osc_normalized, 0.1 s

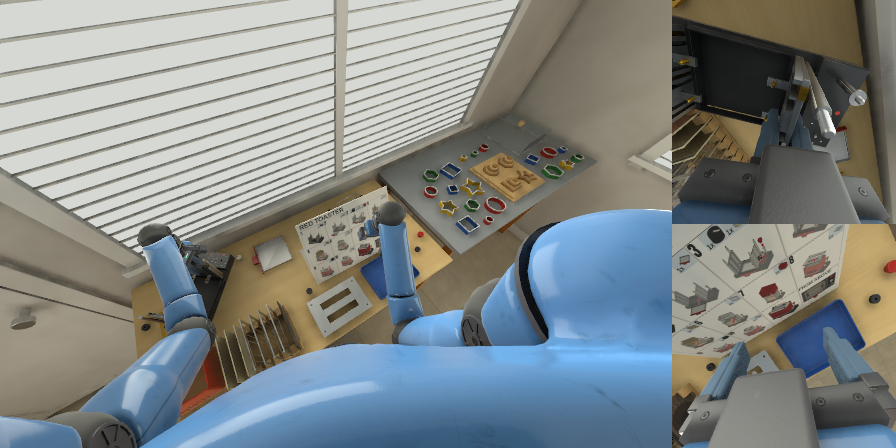R 480 -275 246, 29 -4 -96, -13 -99 1, 94. L 552 383 190, -2 0 -100, 94 -34 -2, 16. Base. Camera 102 -17 959, 54 -16 -83, -27 -96 0

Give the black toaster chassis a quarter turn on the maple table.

[0.000, 0.000, 0.000, 0.000, 0.000, 0.000, -1.00, 0.006, 0.027, -0.013, 0.003, 0.008, 0.114, 1.00, 0.000, 0.000, 0.000]
